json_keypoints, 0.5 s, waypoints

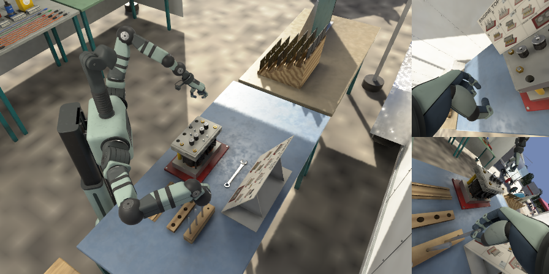R 401 -363 207, 1 2 -100, 26 97 2, 2, tips 13 33 104, 20 47 105, 5 48 105, -8 34 51. L 500 203 282, 0 0 -100, -96 29 0, 14, tips 14 -21 90, 14 -59 91, 5 -36 62, -8 -34 56. Base. Camera 285 -1114 1428, 12 66 -74, 98 -20 -1
{"right": {"points": [400.3, -365.7, 327.0, 398.2, -373.3, 206.8, 403.8, -352.5, 207.3], "thumb": [13.2, 33.0, 104.0], "index": [19.5, 46.6, 104.6], "middle": [5.4, 47.7, 104.7], "ring": [-8.5, 34.0, 50.9]}, "left": {"points": [499.4, 202.9, 402.1, 483.7, 207.8, 282.0, 516.1, 197.9, 282.1], "thumb": [13.8, -20.9, 90.0], "index": [14.2, -58.5, 91.2], "middle": [5.4, -36.3, 62.2], "ring": [-8.1, -33.8, 55.6]}, "base": [0.0, 0.0, 0.000]}

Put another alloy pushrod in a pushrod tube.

{"right": {"points": [401.0, -365.8, 349.4, 398.9, -372.6, 229.2, 404.0, -353.3, 229.7], "thumb": [13.3, 39.5, 101.9], "index": [18.6, 43.8, 103.5], "middle": [5.1, 44.4, 103.4], "ring": [-8.5, 35.4, 47.8]}, "left": {"points": [499.5, 203.3, 402.1, 483.9, 207.9, 282.0, 516.1, 198.1, 282.1], "thumb": [13.7, -20.9, 90.0], "index": [14.0, -57.7, 91.6], "middle": [5.4, -36.3, 62.3], "ring": [-8.1, -33.8, 55.7]}, "base": [0.0, -0.1, 0.000]}
